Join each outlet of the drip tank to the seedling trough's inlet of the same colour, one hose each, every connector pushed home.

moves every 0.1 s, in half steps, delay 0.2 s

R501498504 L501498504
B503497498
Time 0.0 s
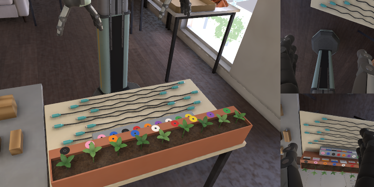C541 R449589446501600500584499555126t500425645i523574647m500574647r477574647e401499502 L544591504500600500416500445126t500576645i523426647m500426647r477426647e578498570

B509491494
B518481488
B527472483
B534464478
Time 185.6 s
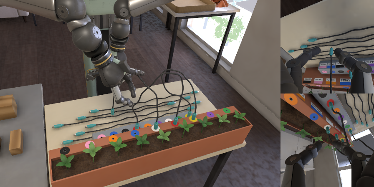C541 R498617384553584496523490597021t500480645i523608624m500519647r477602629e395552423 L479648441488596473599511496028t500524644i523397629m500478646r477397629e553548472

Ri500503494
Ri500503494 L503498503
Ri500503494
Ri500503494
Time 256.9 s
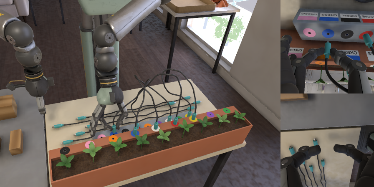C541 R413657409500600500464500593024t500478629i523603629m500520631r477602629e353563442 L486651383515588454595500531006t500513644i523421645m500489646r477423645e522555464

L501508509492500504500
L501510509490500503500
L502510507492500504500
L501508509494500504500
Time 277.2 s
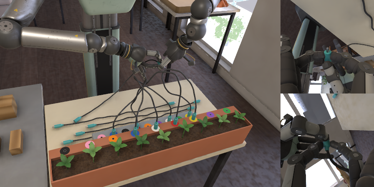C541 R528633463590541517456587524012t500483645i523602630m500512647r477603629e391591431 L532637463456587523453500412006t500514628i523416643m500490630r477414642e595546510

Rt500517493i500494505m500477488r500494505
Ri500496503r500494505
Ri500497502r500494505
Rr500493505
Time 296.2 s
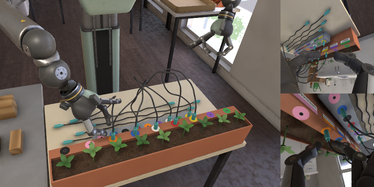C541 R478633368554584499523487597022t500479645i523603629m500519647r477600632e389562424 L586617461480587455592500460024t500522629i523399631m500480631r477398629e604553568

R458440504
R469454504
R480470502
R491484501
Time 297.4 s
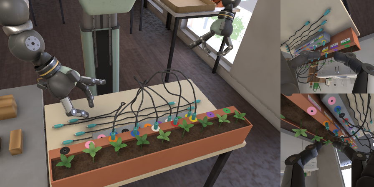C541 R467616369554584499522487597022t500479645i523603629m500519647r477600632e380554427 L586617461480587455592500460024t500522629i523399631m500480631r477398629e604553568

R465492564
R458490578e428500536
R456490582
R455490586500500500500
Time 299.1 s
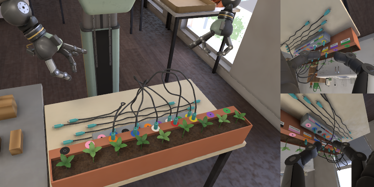C541 R446612408554584499522487597022t500479645i523603629m500519647r477600632e345556449 L586617461480587455592500460024t500522629i523399631m500480631r477398629e604553568

Lt500544511m500454509
Lt500534503
Lt500520498m500483498
Lt500510498
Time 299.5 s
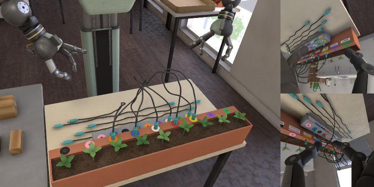C541 R446612408554584499522487597022t500479645i523603629m500519647r477600632e345556449 L586617461480587455592500460093t500554647i523399631m500443648r477398629e604553568

hold
Lt500503499
Rt500492503m500508503 Lm500499500
Rt500477506m500526505
Rt500456503m500543502
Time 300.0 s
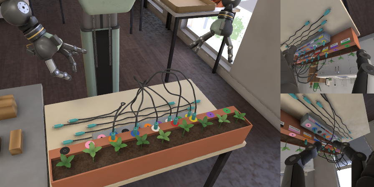C541 R446612408554584499522487597022t500479645i523603629m500519647r477600632e345556449 L586617461480587455592500460126t500575645i523399631m500427646r477398629e604553568

Rt500455499m500546497
Rt500462495m500533495
hold
Rt500488496m500507498
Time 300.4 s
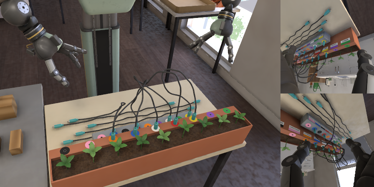C541 R446612408554584499522487597092t500446650i523603629m500556651r477600632e345556449 L586617461480587455592500460126t500576645i523399631m500426646r477398629e604553568

hold
Rt500500499m500499500r500503497 L497498501500498500500t500498500i500498498m500502500
R497502501499498502500t500504499m500495500 L487498500503494503500t500494500m500506500
R497506503499496504500t500508500m500491500 L475498498504488508500t500491500m500509500
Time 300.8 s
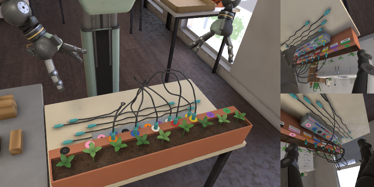C541 R446612408554584499522487597126t500425646i523603629m500574647r477600632e345556449 L586617461480587455592500460126t500576645i523399631m500426646r477398629e604553568

R496512505499494504500t500510500m500490500 L456498493507478515500t500489500m500510500
R494516506498492506500t500511500m500489500 L438498489509470522500t500489500m500510500
R494522506497490508500t500509499m500489499 L426496487510464525500t500491500m500510500
R494526506497488509500t500507499m500489499 L424496486512462527500t500493500m500511500
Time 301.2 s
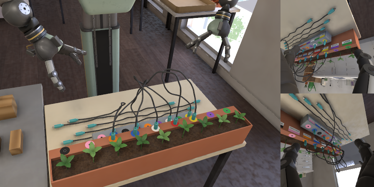C541 R445614408552586500519488597112t500434646i523603629m500563647r477599632e346556448 L579617459479587456596510472111t500566645i523400631m500436647r477398629e605552564

R492532510496484511500t500506500m500490500 L422498485511462529500t500494500m500512500
R492538512495482513500t500506500m500490500 L422498485511460529500t500494500m500512500
R492540512495482515500t500507500m500489496 L420498487513460528500t500493500m500511500
R492538512495482515500t500508499m500488491e519498481 L422496485512462527500t500493500m500511500e498488453
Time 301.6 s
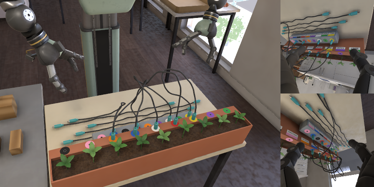C541 R443621410545589503510492599091t500442645i523603629m500551646r477599632e349557446 L562616456473586456595531502090t500557645i523400631m500449647r477398629e606551557

R490538509495482515500t500509499m500488487 L424496486511462529500t500492500m500512500e496490456
R492538510495482515500t500509498m500490488 L422496487511460529500t500491500m500512500e497492454
R492540512495482515500t500509495m500490492 L420498487511460529500t500491499m500512500
R492540512495482513500t500509492m500490496 L422498485512462527500t500491500m500512500
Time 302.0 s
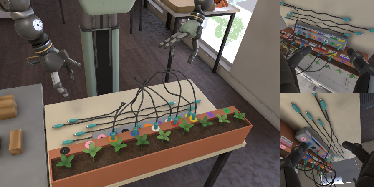C541 R441630411534594504496497600067t500450645i523603629m500535636r477599632e353557442 L545616452469583455581548532070t500550646i523400631m500463647r477398629e605549547

R492540512495482513500t500509489m500490498 L422498487513462530500t500491500m500511500
R492540512495482515500t500510488m500494500 L422496487511462529500t500491500m500505500
R492540512495482515500t500510491m500495500e526492480 L426498489510462527500t500490500m500504500e485494440
R492540512495482515500t500509495e528486480 L434498489508466524500t500488500i500498498
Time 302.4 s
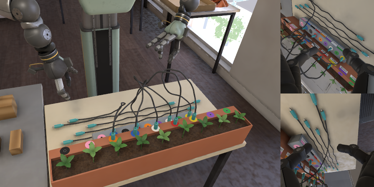C541 R440638413525597505485499599047t500461638i523603629m500525631r477599632e356559439 L530616448465581453560558555050t500542645i523400631m500474647r477398629e604548538

R492538510495484515500t500507499e531490479 L451498493509476518500t500488500
R493538513495482515500t500506500e533498480 L468496495504484512500t500497499m500505499
R494538511495482513500t500507501e530506481 L485498499502492507500t500489496i500500499m500518493r500504503
R494538511496484511500t500504499i500499501m500496498r500503497 Lt500497500i500497497m500499500r500499500
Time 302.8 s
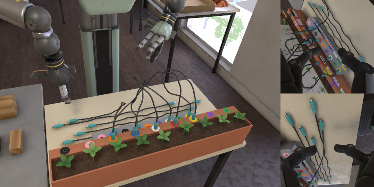C541 R438647415513599504472500596032t500471628i523603629m500521631r477599632e362557435 L516616445463578450534562571035t500531645i523400631m500478647r477398629e602547526

R495538507496486511500t500501500i500501500m500499500r500504497 Lt500498500i500497497m500499500r500499499
R497538501497488509500t500502500 Lt500499501i500498498m500490503
R499538496497490508500t500502499i500498501m500496499r500503497 Li500497498
R502536494496494505500t500501500i500499501m500501500r500502498
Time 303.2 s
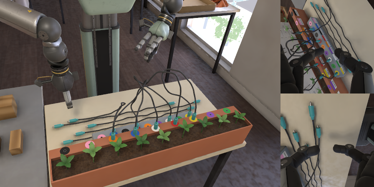C541 R436656417504600502460500592024t500476629i523603629m500518630r477599633e367559432 L514615445463577449529562573024t500525644i523402633m500483645r477398630e601547524

R503534491497496503500t500501500i500501499
R505534487i500504496m500503501 Li500497497
R505530487t500501500i500502498
R505524487i500502498
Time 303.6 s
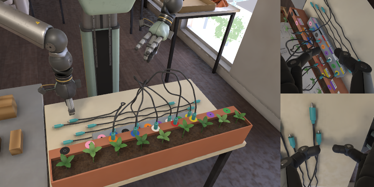C541 R436664415499600500455500589023t500477629i523600631m500518630r477602629e372563430 L514616445463577449529562573027t500524645i523400631m500479646r477398629e601547524

R506518489500500500500i500503497
R503516492
R501510496
R501506498
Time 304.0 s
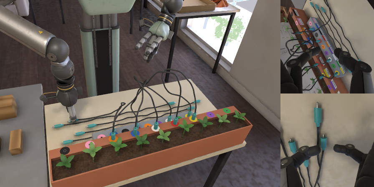C541 R438670412499600500455500589024t500478629i523600631m500520631r477602629e375566429 L514616445463577449529562573027t500524645i523398629m500479646r477398629e601547524

hold
hold
hold
hold
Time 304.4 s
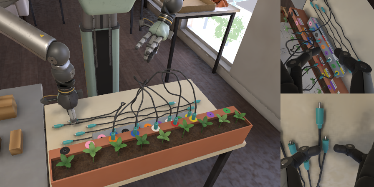C541 R438672411499600500455500589024t500478629i523600631m500520631r477602629e376567429 L514616445463577449529562573027t500524645i523398629m500479646r477398629e601547524

R500504500500512500500
R498510499500522500500
R497514501500516500500
R499512502
R499508502
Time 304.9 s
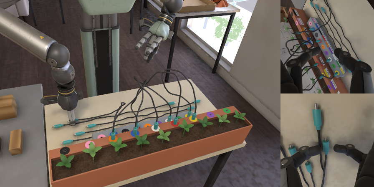C541 R438674411499600500463499593024t500478629i523600631m500520631r477602629e376568429 L514616445463577449529562573027t500524645i523398629m500479646r477398629e601547524

R498506506
R496502511
R495500515
R492498516e496492501
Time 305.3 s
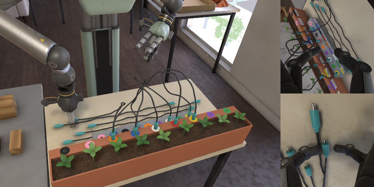C541 R437676411499600500464499593024t500478629i523600631m500520631r477602629e376569429 L514616445463577449529562573027t500524645i523398629m500479646r477398629e601547524

R493500521e496492501
R494500523e492500504
R492500523
R494496517
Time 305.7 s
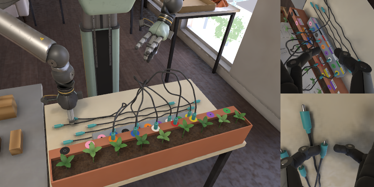C541 R436676415499600500464499593024t500478629i523600631m500520631r477602629e374568429 L514615445463577449529562573027t500524645i523398629m500479646r477398629e601547524

R496492511
R499486502 L499498502
R501484496
R501488496
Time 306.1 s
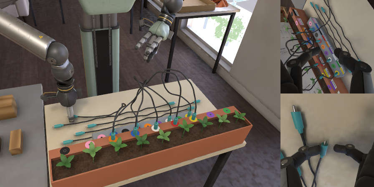C541 R435675418499600500464499593024t500478629i523600631m500520631r477602629e373568430 L514616445463577449529562573027t500524645i523398629m500479646r477398629e601547524

hold
hold
hold
hold
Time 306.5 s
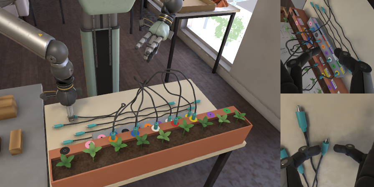C541 R435674417499600500464499593024t500478629i523600631m500520631r477602629e373567430 L514615445463577449529562573027t500524645i523398629m500479646r477398629e601547524

hold
hold
hold
hold
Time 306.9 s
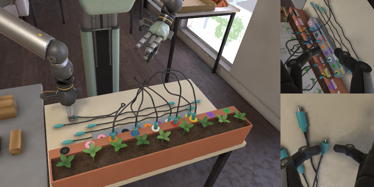C541 R435674417499600500464499593024t500478629i523600631m500520631r477602629e373567430 L514615445463577449529562573027t500524645i523398629m500479646r477398629e601547524

hold
R501498503500506500500
R502498501500512500500
R502498501500518500500
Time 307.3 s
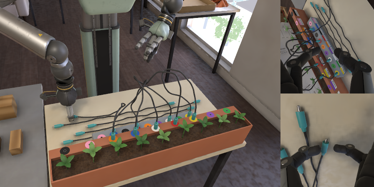C541 R435674417499600500465499594024t500478629i523600631m500520631r477602629e373567430 L514615445463577449529562573027t500524645i523398629m500479646r477398629e601547524

R502498501498524499500
R502500501498528499500
R501500503500526500500
R501498503500520500500
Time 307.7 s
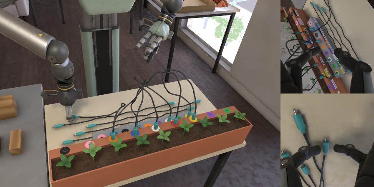C541 R436674417499600500480500598024t500478629i523600631m500520631r477602629e373568430 L514615445463577449529562573027t500524645i523398629m500479646r477398629e601547524

R500498500500514500500
hold
hold
hold
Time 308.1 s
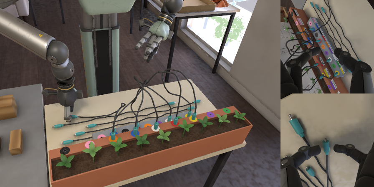C541 R436674416499600500493500600024t500478629i523600631m500520631r477602629e373569430 L514615445463577449529562573027t500524645i523398629m500479646r477398629e601547524

R501500503
R501504503
R499508502
R499510502
R499508502
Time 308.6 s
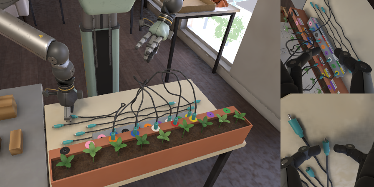C541 R436675417499600500493499600024t500478629i523600631m500520631r477602629e374569430 L514615445463577449529562573027t500524645i523398629m500479646r477398629e601547524

R499508502
R499508502
R499508502
R499508502
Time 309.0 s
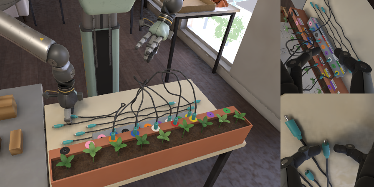C541 R436677417499600500493499600024t500478629i523600631m500520631r477602629e374570430 L514615445463577449529562573027t500524645i523398629m500479646r477398629e601547524

R499508502
R499498502i500502498
Ri500502498
Rt500500501
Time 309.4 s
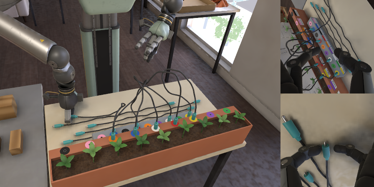C541 R436678417499600500493500600024t500478628i523601631m500520630r477602629e374571430 L514615445463577449529562573027t500524645i523398629m500479646r477398629e601547524

Ri500499500
hold
hold
Rt500502500i500505496m500498500
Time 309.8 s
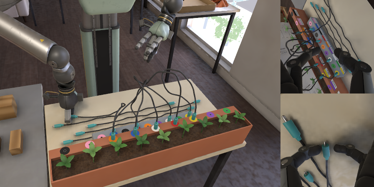C541 R436678417499600500493499600024t500478629i523599633m500520631r477602629e374571430 L514615445463577449529562573027t500524645i523398629m500479646r477398629e601547524

Rt500505500i500505496m500495500
hold
Rt500504500m500495500
Rt500504500i500501499m500495500
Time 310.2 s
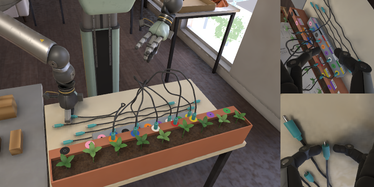C541 R436678416499600500493499600020t500480629i523601631m500518631r477602629e374571430 L514615445463577449529562573027t500524645i523398629m500479646r477398629e601547524

Rm500495500
Rt500504499m500495500
Rt500499499m500498500
Rt500502498i500499501m500495497r500499501
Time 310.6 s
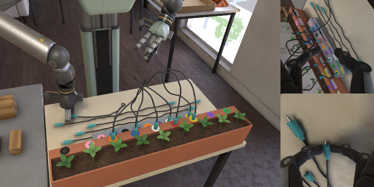C541 R436678416499600500493500600012t500483630i523603629m500512631r477602629e374571430 L514615445463577449529562573027t500524645i523398629m500479646r477398629e601547524

Rt500506497i500495504m500491495r500494505
R499502502t500509496i500494505m500487493
Rt500508496i500494505r500494505
Rt500508496i500494505r500494505
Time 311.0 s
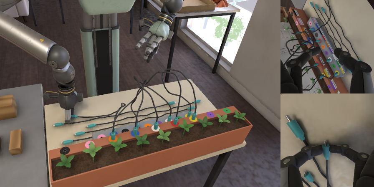C541 R436678417499600500493500600009t500484629i523600631m500510630r477601631e374571430 L514615445463577449529562573027t500524645i523398629m500479646r477398629e601547524

R500500500i500494505r500494505
Ri500494505r500494505
Rt500508496i500494505r500494505
Ri500492506r500494505
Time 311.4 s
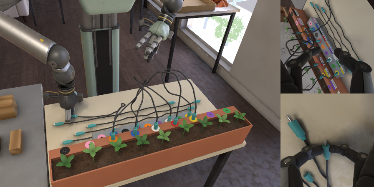C541 R436678417499600501493499600008t500484629i523598633m500510630r477599633e374571430 L514615445463577449529562573027t500524645i523398629m500479646r477398629e601547524

Ri500491506r500492506
Ri500492506r500491506
hold
hold
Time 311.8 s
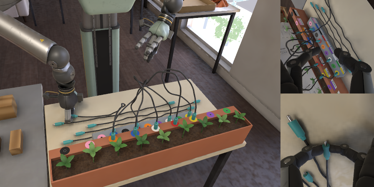C541 R436677417499600502493498600008t500484629i523596635m500510630r477597634e374571430 L514615445463577449529562573027t500524645i523398629m500479646r477398629e601547524

R499498497t500510495i500494504m500485491 L492500499501496504500
R501492498494500500500t500515491i500495503m500477484 L483500500502490511500
R504478499487496495500t500518488i500496503m500474480r500493504 L473502499504484518500
R508462501481490489500r500493504 L463502497504476525500
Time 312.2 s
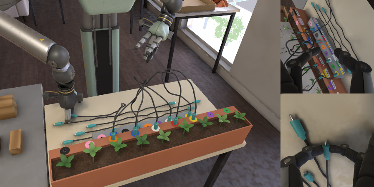C541 R436677417499600502493498600008t500485629i523593637m500510630r477594636e374571430 L513616445462577448526562574027t500524645i523398629m500479646r477398629e601547524

R512450502472484482500t500518488m500474480r500493504 L454504499505472529500
R516442502466480477500i500500499r500493504 L448504498505470534500
R518446502462476476500r500493504 L448504498507468534500
R520456503462476476500r500493503 L450504497505468534500
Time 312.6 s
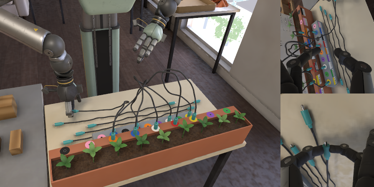C541 R439668416509599486485515598006t500486628i523589640m500510630r477586641e367568433 L505617443457571444500562578027t500524645i523398629m500478646r477398629e600551521

R522464504462476474500i500495503 L450506497505470534500e487532472
R522468504462476474500i500493504m500473480 L450506497505470534500
R520470503461474473500 L450504497505468534500
R520472503461474473500 L449504499505468534500
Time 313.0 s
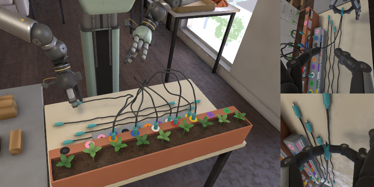C541 R444659416531588464474545585006t500486628i523586641m500510630r477578645e352567443 L494618442455562436466554577027t500524645i523398629m500478646r477398629e598559515

R521472501461476473500i500497501 L448504498505470534500
R522470499461476473500 L448504497504470535500
R520470498461474473500i500497501 L451504495504468535500e464562468
R522472497459474473500 L451506495505468534500e460568469
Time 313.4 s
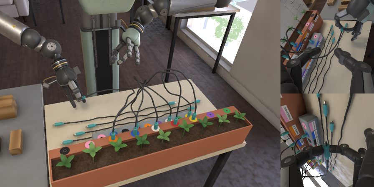C541 R449652416554567449471572563006t500486628i523580644m500510630r477578645e340569457 L482619441456553428437539567027t500524645i523398629m500478646r477398629e593569507

R522472497459476473500 L452508492506472532500e457574478
R522472499461476473500 L458514485505476527500e454570482
R524472498461474473500 L466524475503480522500e454556480
R524474498461474473500 L473532467500484517500e457542478
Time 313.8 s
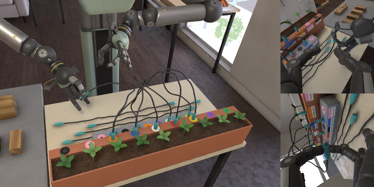C541 R453645415574538445478591534006t500486628i523578645m500510630r477578645e339573460 L472621438461547421416517552027t500524645i523398629m500478646r477398629e584584500

R522474497462476474500 L479536463500488513500e462530480
R522476499467480478500e528528474 L483534464501492509500e467524484
R517480500474484482500 L488524473500494506500e476516489
R513486500482490490500 L493514483501496504500e486510493
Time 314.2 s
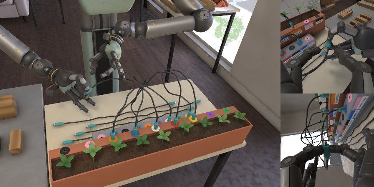C541 R458639414588508454493600504006t500486628i523578645m500510630r477578645e342579457 L466629430465544417409506542027t500524645i523398629m500478646r477398629e575594496

R506492502491494495500 L498508495
L499500502499500502500
hold
L501498503
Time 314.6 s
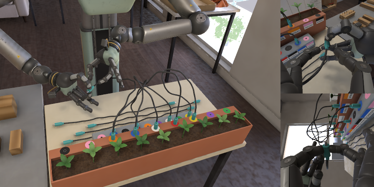C541 R460636414592497460500600492006t500486628i523578645m500510630r477578645e346582454 L465632427466543417408504540027t500524645i523398629m500478646r477398629e571596494

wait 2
R503498503
R505498504
L503500503
hold
